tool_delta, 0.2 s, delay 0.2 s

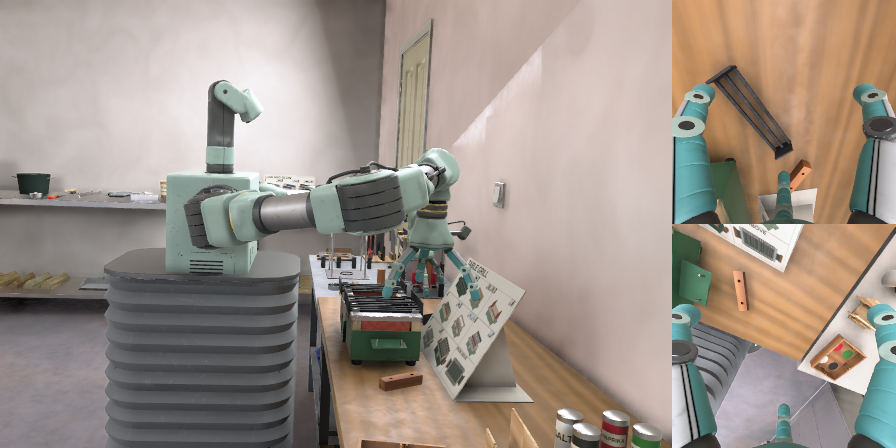R 192 267 1129, 0 100 1, 1 1 -100, 142, tips 0 -97 137, 84 49 137, -84 48 137. L 294 417 1848, 11 99 7, 83 -13 54, 142, tips 0 88 143, 76 -44 144, -75 -44 144. Base. Camera 517, 1 12 99, 100 -4 0

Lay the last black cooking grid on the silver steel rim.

R500500500t500500500i500500500m500500500 L500495540500501499500t500499500i499501500m500500500 B500500500
